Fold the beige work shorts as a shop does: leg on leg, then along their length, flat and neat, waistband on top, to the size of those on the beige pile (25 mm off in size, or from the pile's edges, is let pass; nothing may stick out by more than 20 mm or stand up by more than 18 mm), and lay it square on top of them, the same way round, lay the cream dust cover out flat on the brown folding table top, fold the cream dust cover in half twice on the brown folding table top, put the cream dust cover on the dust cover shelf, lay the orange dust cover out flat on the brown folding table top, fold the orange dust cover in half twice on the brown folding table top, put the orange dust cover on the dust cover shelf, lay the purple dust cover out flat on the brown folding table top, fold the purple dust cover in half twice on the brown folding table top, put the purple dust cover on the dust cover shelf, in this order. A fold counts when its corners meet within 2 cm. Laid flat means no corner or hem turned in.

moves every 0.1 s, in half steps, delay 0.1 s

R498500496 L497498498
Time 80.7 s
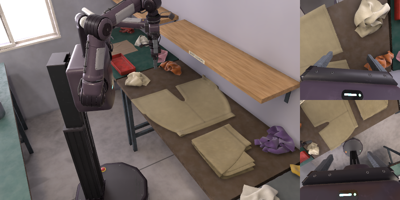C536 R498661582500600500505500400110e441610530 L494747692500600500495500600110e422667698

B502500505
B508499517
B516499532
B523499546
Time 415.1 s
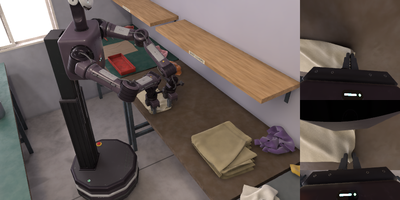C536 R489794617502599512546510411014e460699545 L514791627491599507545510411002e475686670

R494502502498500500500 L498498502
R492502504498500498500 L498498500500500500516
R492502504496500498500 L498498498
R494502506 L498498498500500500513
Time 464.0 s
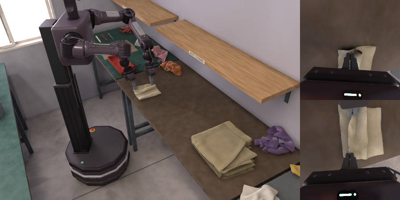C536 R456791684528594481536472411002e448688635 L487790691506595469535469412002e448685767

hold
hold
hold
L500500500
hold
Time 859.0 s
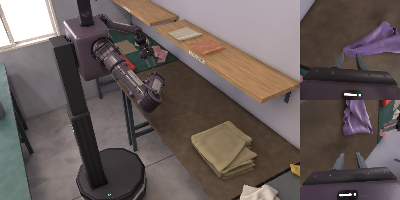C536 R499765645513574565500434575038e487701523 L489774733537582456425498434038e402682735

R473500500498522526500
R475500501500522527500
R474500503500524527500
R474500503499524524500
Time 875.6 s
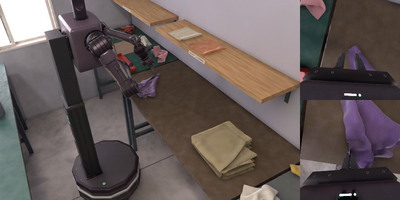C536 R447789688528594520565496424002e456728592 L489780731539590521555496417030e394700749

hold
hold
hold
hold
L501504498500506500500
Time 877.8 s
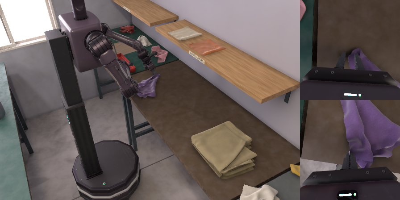C536 R447788689528594520565496424002e456728593 L494793733540591513538496407024e398701747

L499498497500500500495
hold
L500498496502500501494
hold
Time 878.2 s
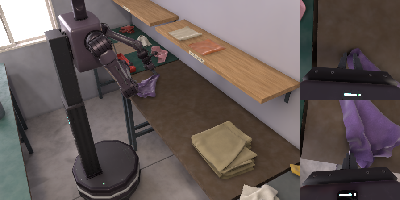C536 R447788689528594520565496424002e456728593 L494793733540591513538497407013e398701746

L500500496500500500497
L500500496
L500498496501500498497
L501498494
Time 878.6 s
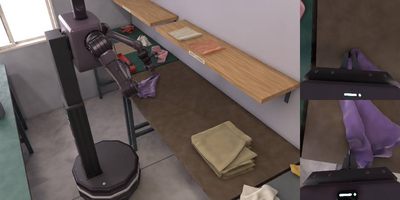C536 R447788689528594520565496424002e456728593 L495793732540591513538497407004e399701746

L498500495500500500495
L499500493
hold
hold
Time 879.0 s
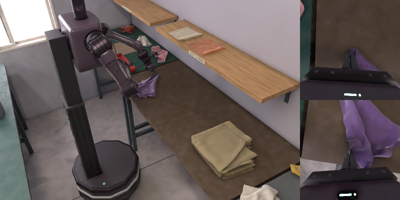C536 R447788689528594520565496424002e456728593 L495793732540591513538497407002e399701746

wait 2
L499498497
L499492497
L501484498
L500472500
L497466501
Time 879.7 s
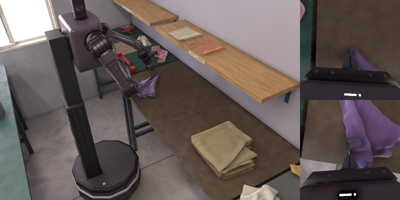C536 R447788689528594520565496424002e456728593 L495790732540591513538497407002e398700747

L498474499
L498484499
hold
hold
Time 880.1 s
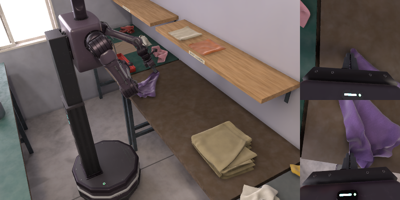C536 R447788689528594520565496424002e456728593 L494786732540591513538497407002e397699748

hold
R507496490504492502500 L496494495498498499500
R517494480507486504500 L493490492495494497500
R530494468512480504500 L491486486489488495500
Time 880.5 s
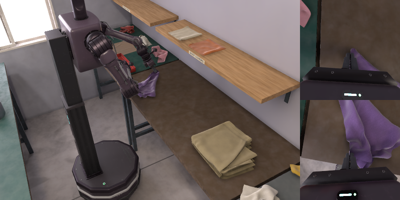C536 R449787687526594523569499428002e458728588 L494785732541590512540494408002e396699749

R535492462513474505500e540476435 L489482481487484495500
R540488462515470506500e542470432 L487480482486484497500
R540486462515470506500e538466432 L488480485485484494500
R540486462515472506500e534462434 L485480481485484494500
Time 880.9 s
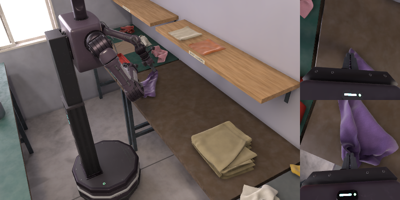C536 R458785679516591538583509445002e467721573 L492781728543590507550483415002e392699750

R542484463513472505500 L485478481484482496500
R538482461513472505500 L485476481484482496500
R538480461513472505500 L485476481482482495500
R538480461512472504500 L486474479481480497500
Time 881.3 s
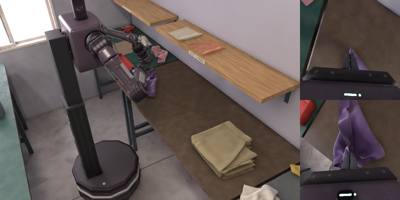C536 R467781670503587549592516465002e472712559 L488776724545589502560471426002e387699751

R535480462512472502500 L484474478481480497500
R535478462511474501500 L484474478481480497500
R534476464510474498500 L482474477480480499500
R534474466510474498500 L483472476478478500500
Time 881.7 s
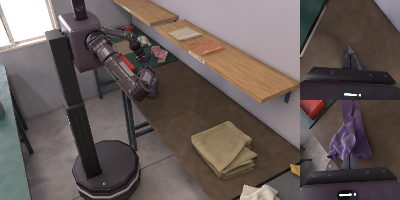C536 R475776662492582556597519486002e475702549 L485771720547588496571460442002e382699752

R532474465510476498500 L484472474474478502500
R533474467510478498500 L486474475475480505500
R530474468508478497500 L488476476475480505500
R528474472508478497500 L488478476472480506500
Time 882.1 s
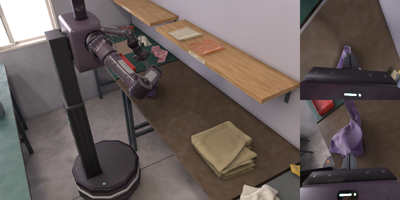C536 R482771655483579560598517505002e476695544 L482765714546588487580452463002e380699752

R527472473508480497500 L485478477472482506500
R523472473508480497500 L487476477472482506500
R520472474508480497500 L487476477471482508500
R521470477506482496500 L486476479471484508500
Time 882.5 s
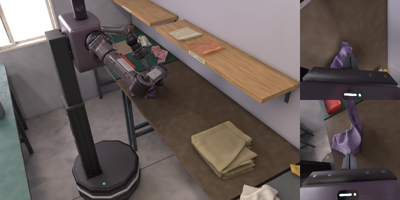C536 R488765649475575561597515522002e477689541 L480760709544586474586451485002e378699752

R520468479506484496500 L486474479473484509500
R518466478506484496500 L486472479472484510500
R517462480505484498500 L485470481472484510500
R515458480505486498500 L482466482472482510500
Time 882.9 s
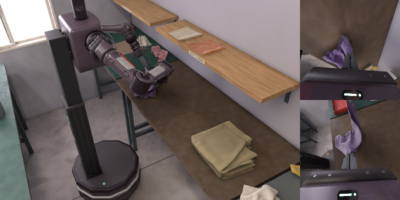C536 R493757644469573561593511534002e478685539 L477754705542582462590457507002e376698753

R511454483505488496500 L481462481474482511500
R507450486505490496500 L477456484476484512500
R504446488504492497500 L476452485480486512500
R500444491501494498500 L477448488483488511500
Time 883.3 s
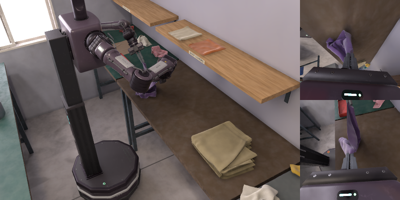C536 R495746641467572561591507541002e478680537 L472745701540578452591468525002e373696754

R497444492501496498500 L480448490484490510500
R497444492501496498500e500472491 L480446492486490511500
R497444492502496496500e501474494 L480446492487490511500e499478511
R497444492502496496500 L481446493488492510500e500470513
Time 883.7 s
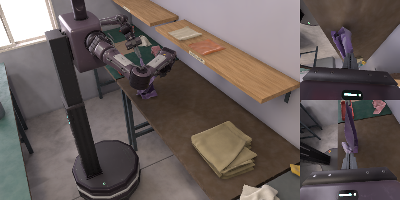C536 R495734639466572561590505544002e478674534 L468733699538576447591479536002e372692756

R496444491 L482446491488494510500e502468514
R493442492499498497500 L481444493490494511500e503468515
R492444494500498496500 L483444494491494509500e504466513
R491444495 L482444495491494509500e503464513
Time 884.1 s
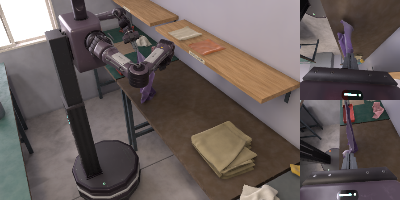C536 R494722638467573560589503545002e476670532 L465721697535574443590489542002e371684759

R489442495499500497500 L484444496493496510500e507460513
R489444495500500496500 L484444496495498511500e512464511
R489448495500500496500 L486446497495498509500e512468508
R491460495 L488460496496498507500e508476506
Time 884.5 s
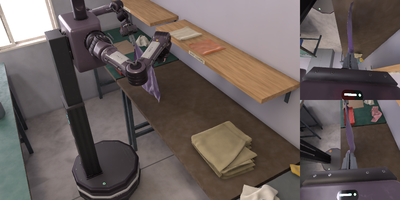C536 R492709637470574560589500545002e475666531 L462709697531574441589498545002e372676761

R493474496 L492474498497498505500e507486504
R495488497 Le506496501
L498496499
hold
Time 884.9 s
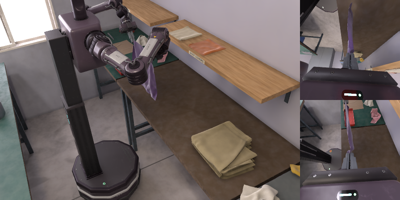C536 R492706636470574560589500545002e475665530 L461706697530574440589500545002e373674762

hold
hold
hold
R497498501
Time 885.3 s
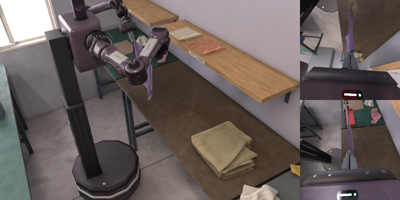C536 R492706636470574560589500545002e475665530 L461705697530574440589500545002e373674762

hold
R497498501
hold
hold
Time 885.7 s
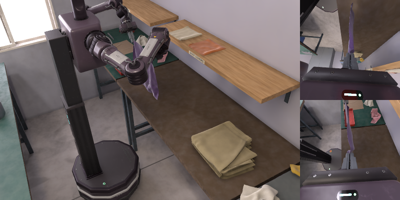C536 R492706636470574560589500545002e475665530 L461706697530574440589500545002e373674762

hold
hold
hold
hold
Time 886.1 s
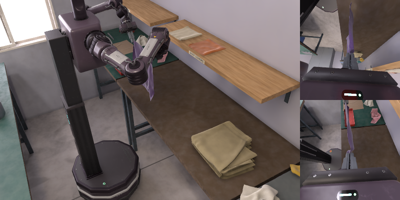C536 R492706636470574560589500545002e475665530 L461706697530574440589500545002e373674762

hold
hold
hold
hold
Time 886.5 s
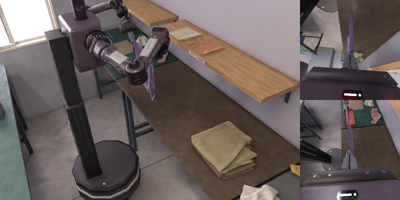C536 R492706636470574560589500545002e475665530 L461706697530574440589500545002e373674762

hold
hold
hold
hold
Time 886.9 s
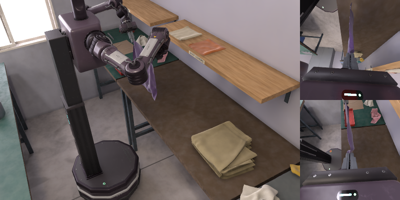C536 R492706636470574560589500545002e475665530 L461706697530574440589500545002e373674762

hold
hold
hold
hold
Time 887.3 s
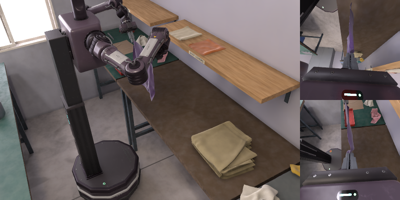C536 R492706636470574560589500545002e475665530 L461706697530574440589500545002e373674762

hold
R491498491497498501500 L490498493499502502500
R483496480496496503500 L483498485497502505500e504490502
R478494468495496506500 L476496476498504508500e501486503
R471496460494496508500 L467496472497504510500e505488503
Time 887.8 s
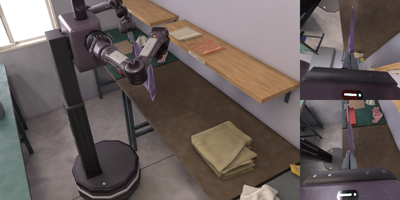C536 R490706634467575558589503546002e473664529 L459705695527575439590503544002e373672762

R467498458493496510500 L462498469495504513500
R466498462492494512500 L461498471495506513500
R462498469489494512500 L458498472497506514500e504486502
R458500472489494512500 L456498475496506516500
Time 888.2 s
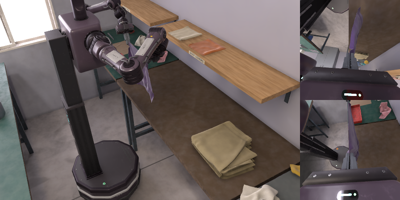C536 R483705625459575552586513549002e470661526 L451705688518575436591513541002e373670763

R455504474489492512500 L455502479496506516500
R454508476489492512500 L453508478496508516500e500496500
R454510476487494511500 L455510479498508517500e506490501
R456514477487494511500 L456514480498506517500
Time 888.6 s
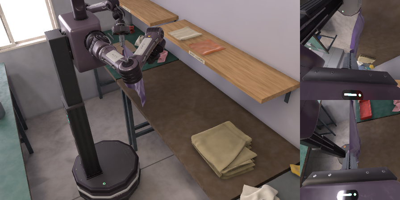C536 R473707620450575543582525552002e469660525 L442706683505575434590525536002e373668763

R459520479488494510500 L458522481499504515500
R464528482490494506500 L462530483501504512500
R472534485492496503500 L469536486503504508500
R476540490494498499500 L476540490504504506500
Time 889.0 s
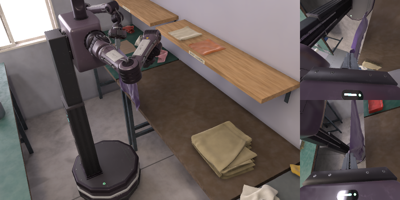C536 R465712615444575535578534552002e468660525 L433712678495575434588534533002e373670762

R481544493494498499500 L483544494504502505500
R486546493495498497500 L487546495505500503500
R489548495495500497500 L488548496506500501500
R491548495 L490548497
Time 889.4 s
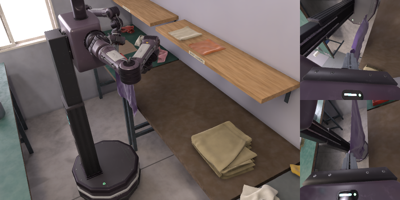C536 R462722614444577531578536552002e469662525 L430722677492577437587536533002e374674762

R494548499497500496500 L494548499502502501500
R496550500 L496548498502500501500
R498548499498500499500 L496548498502500501500
R496548498 L496548498502500501500
